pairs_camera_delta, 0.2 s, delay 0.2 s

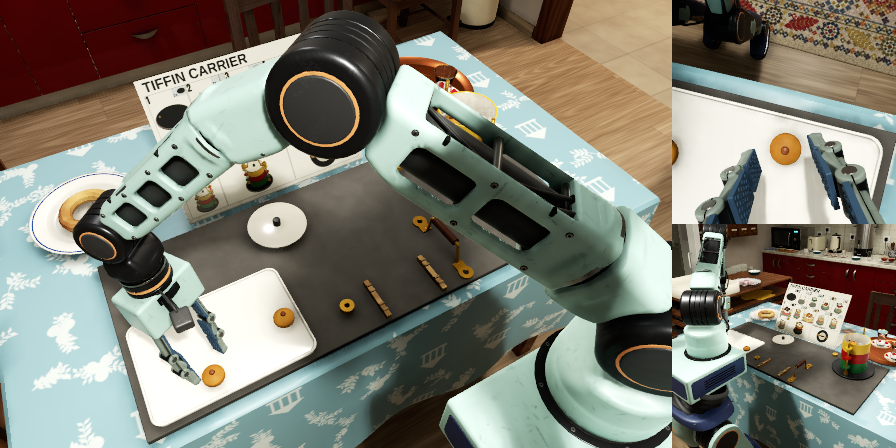R -206 204 799, 21 72 66, -55 65 -53, 49. Base. Camera 829, -2 -65 -76

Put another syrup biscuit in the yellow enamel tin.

position x=+1 y=+5 z=+7 rotation rx=+0.0 ry=-0.3 rz=+0.3 | base forward=+0 left=+0 turn_left=+0.0
